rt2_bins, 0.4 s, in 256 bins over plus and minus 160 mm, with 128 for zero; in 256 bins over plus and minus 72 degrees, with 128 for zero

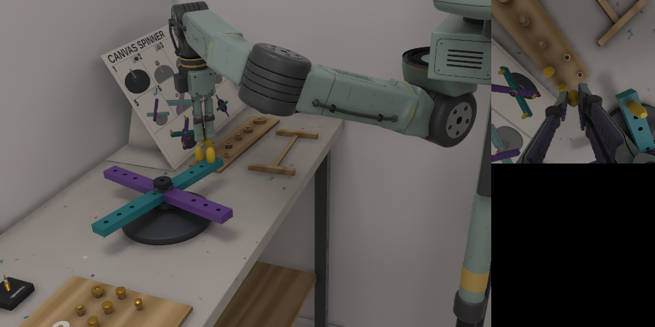R 710 68 97, 0 0 -100, -80 60 0, 16. Camera 37 1022 595, 45 -77 -45, -87 -48 -5

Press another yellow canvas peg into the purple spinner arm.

0 159 198 139 128 128 150 237
